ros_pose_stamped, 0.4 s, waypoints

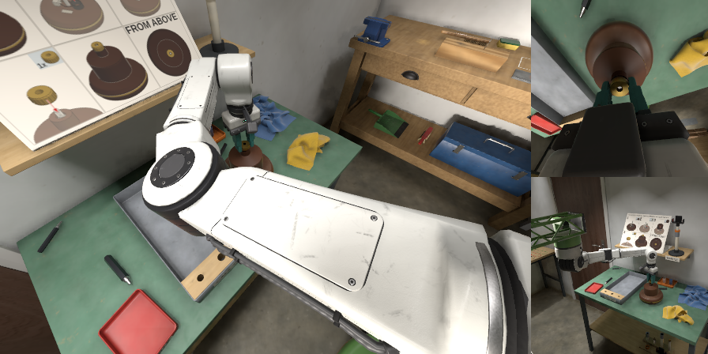R 904 -107 168, 0 0 -100, -12 -99 0, 32. Base. Head -40 53. Camera 499 148 633, 46 -38 -80, -64 -77 0
pose: {position: {x: 0.9040, y: -0.1068, z: 0.1682}, orientation: {x: -0.998, y: 0.059, z: 0.002, w: 0.002}}
gripper: {position: 0.0325}
base: {forward: 0.0000, left: 0.0000, turn_left: 0.000}
head: {pan: -0.699, tilt: 0.931}

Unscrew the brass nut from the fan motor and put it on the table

pose: {position: {x: 0.9049, y: -0.1058, z: 0.1677}, orientation: {x: -0.934, y: -0.356, z: 0.001, w: 0.001}}
gripper: {position: 0.0152}
